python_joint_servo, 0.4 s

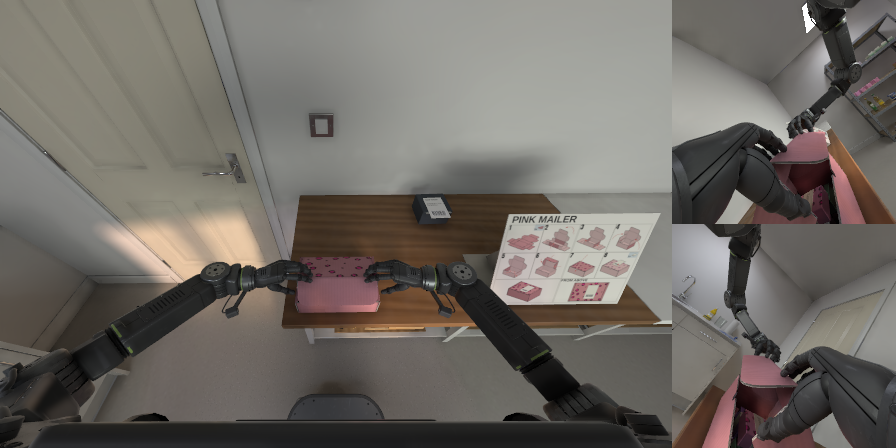R joints 5 38 -23 94 122 -61 -88, 402 -110 1007, 4 72 -70, 17 68 71, 63, tips 12 4 106, 18 75 106, 4 83 105, -11 76 102, -23 75 92. L joints 18 50 -49 95 144 -47 -101, 402 99 1007, 4 -72 -70, -17 68 -71, 64, tips 13 -3 105, 18 -77 106, 3 -82 105, -10 -77 102, -23 -77 91. Torso joints 902. Base. Head 0 49. Camera 130 1 1570, 66 0 -75, 0 -100 0
right.servo_j([0.080, 0.666, -0.407, 1.643, 2.133, -1.064, -1.536])
right.gripper.move(0.063)
right.move_thumb(0.012, 0.004, 0.106)
right.move_index(0.018, 0.075, 0.106)
right.move_middle(0.004, 0.083, 0.105)
right.move_ring(-0.011, 0.076, 0.102)
right.move_little(-0.023, 0.075, 0.092)
left.servo_j([0.311, 0.872, -0.851, 1.660, 2.507, -0.819, -1.756])
left.gripper.move(0.064)
left.move_thumb(0.013, -0.003, 0.105)
left.move_index(0.018, -0.077, 0.106)
left.move_middle(0.003, -0.082, 0.105)
left.move_ring(-0.010, -0.077, 0.102)
left.move_little(-0.023, -0.077, 0.091)
torso.move(0.902)
base.move(0.000, 0.000, 0.000)
head.move(-0.001, 0.852)

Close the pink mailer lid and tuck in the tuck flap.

right.servo_j([0.059, 0.670, -0.398, 1.631, 2.139, -1.076, -1.561])
right.gripper.move(0.069)
right.move_thumb(0.013, -0.002, 0.105)
right.move_index(0.018, 0.081, 0.106)
right.move_middle(0.004, 0.080, 0.106)
right.move_ring(-0.011, 0.081, 0.102)
right.move_little(-0.024, 0.081, 0.090)
left.servo_j([0.285, 0.879, -0.843, 1.652, 2.510, -0.831, -1.782])
left.gripper.move(0.070)
left.move_thumb(0.013, 0.002, 0.104)
left.move_index(0.018, -0.081, 0.106)
left.move_middle(0.004, -0.080, 0.105)
left.move_ring(-0.010, -0.082, 0.102)
left.move_little(-0.024, -0.081, 0.090)
